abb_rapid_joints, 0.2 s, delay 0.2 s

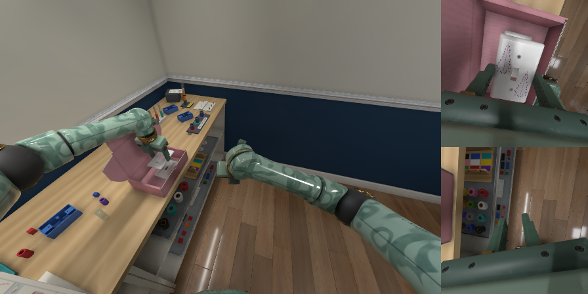R joints 55 22 -66 109 66 -111 108, 489 -47 119, 46 11 -88, 0 -99 -12, 26. L joints 84 34 -91 66 107 -87 41, 605 251 112, 11 -4 -99, -31 -95 1, 69. Torso joints 352. Base. Head -2 43. Camera 145 -3 593, 73 -3 -68, -3 -100 0
T_ROB_R: MoveAbsJ [54.9,21.9,-66.3,108.8,66.4,-110.5,107.6], vmax, fine, tool0;
T_ROB_R: g_MoveTo 26.1;
T_ROB_L: MoveAbsJ [84.5,33.7,-90.6,66.4,107.5,-86.6,41.1], vmax, fine, tool0;
T_ROB_L: g_MoveTo 68.9;
Set_torso [351.6];
Set_base [0.0,0.0,0.0];
Set_head [-2.0,43.1];

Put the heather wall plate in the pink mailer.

T_ROB_R: MoveAbsJ [54.9,22.0,-66.3,108.8,66.4,-110.4,107.5], vmax, fine, tool0;
T_ROB_L: MoveAbsJ [83.5,31.3,-90.0,61.7,106.5,-85.3,37.8], vmax, fine, tool0;
T_ROB_L: g_MoveTo 57.9;
Set_base [0.1,-0.1,0.0];
Set_head [-1.8,43.1];
